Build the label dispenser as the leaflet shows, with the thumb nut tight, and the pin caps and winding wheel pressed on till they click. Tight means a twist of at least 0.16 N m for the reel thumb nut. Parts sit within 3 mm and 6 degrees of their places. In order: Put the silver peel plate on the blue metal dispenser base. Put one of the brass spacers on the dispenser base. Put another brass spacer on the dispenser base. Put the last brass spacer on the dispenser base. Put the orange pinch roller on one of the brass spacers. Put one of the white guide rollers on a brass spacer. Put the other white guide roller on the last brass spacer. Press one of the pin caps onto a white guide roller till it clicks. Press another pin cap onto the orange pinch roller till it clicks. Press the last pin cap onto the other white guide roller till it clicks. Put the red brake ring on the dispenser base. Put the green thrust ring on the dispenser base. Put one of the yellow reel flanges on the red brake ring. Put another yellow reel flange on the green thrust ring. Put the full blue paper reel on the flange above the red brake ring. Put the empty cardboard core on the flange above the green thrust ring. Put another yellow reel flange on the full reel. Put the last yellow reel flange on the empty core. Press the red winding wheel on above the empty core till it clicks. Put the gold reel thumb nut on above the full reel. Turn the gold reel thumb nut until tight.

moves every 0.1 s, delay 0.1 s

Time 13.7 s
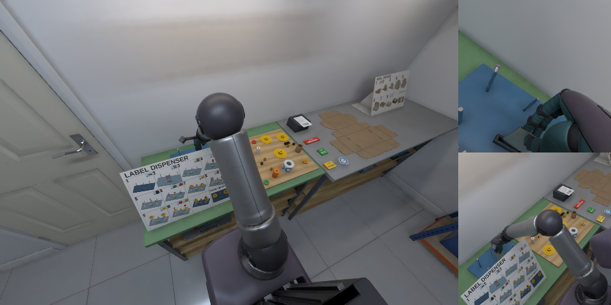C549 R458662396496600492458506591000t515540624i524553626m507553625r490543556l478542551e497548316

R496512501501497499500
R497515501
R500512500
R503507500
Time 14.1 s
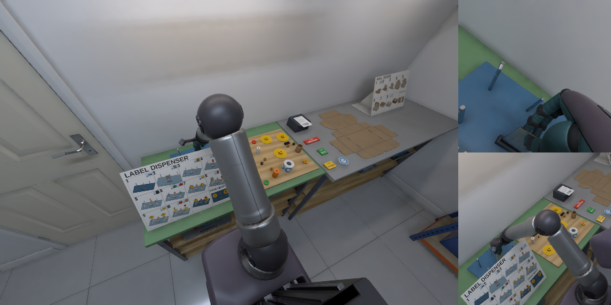C549 R457666397497600492456505589000t515540624i524553626m507553625r490543556l478542551e496550318

R504503500
R501503499501500497500
R498502498503500494500
R496502497503500494500
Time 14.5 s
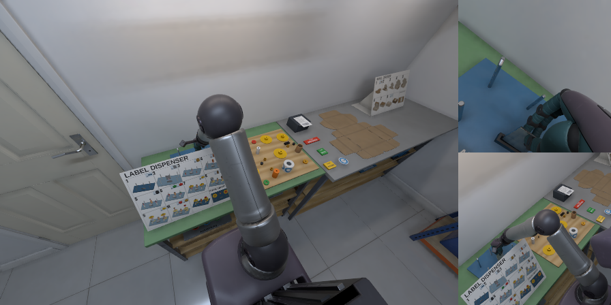C549 R457668397499600493456506589000t515540624i524553625m507553625r490543556l478542551e496551320

R498502498
R501502497500500498500
R503502496498500499500
R502503495497500499500
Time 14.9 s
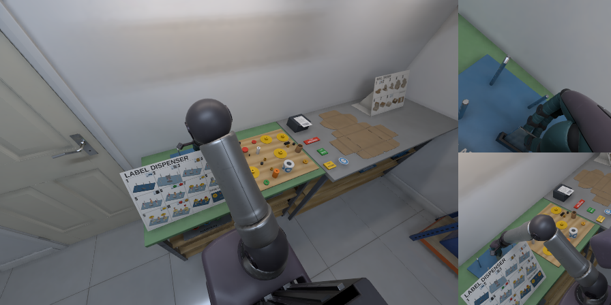C549 R457669396503600495456506590000t515540624i524553625m507553625r490543556l478542551e490552317

R502505496497500498500
R501506497496500498500
R502506498
R502504499498500499500
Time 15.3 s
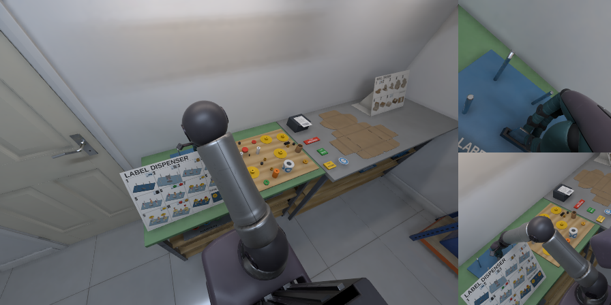C549 R457671395505599491456511589000t515539624i524553625m507553625r490543556l478542551e488553317

hold
hold
hold
Rt501507498i499497499m499497499
Rt500501500i500500501m500499500
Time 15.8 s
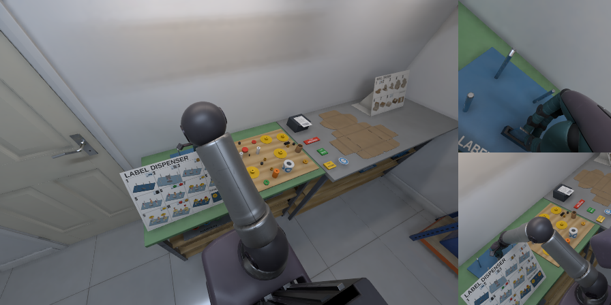C549 R457671395506599490456512589000t515539624i524553625m507553625r490543556l478542551e487554317

Rt500498500i500502500m500502500
Rt500496500i500505500m501504500
Ri500506500
Ri500504500m500504500r500500501
